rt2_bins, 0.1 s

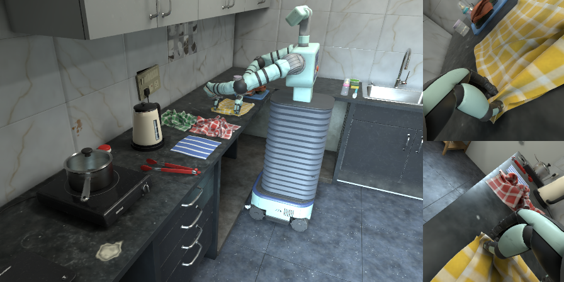R 364 163 840, 0 0 -100, 11 99 0, 1, tips 13 35 103, 16 49 105, 3 48 104. L 530 155 831, 0 0 -100, -10 100 0, 5, tips 13 -34 101, 17 -50 103, 3 -54 103. Base. Camera -186 2037 1597, 33 -83 -45, -93 -38 2

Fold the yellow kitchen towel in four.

0 128 128 128 128 128 128 255 128 128 128 128 128 128 128 128 128 128 127 128 128 128 128 255 128 127 128 128 129 128 128 129 128 128 128 128
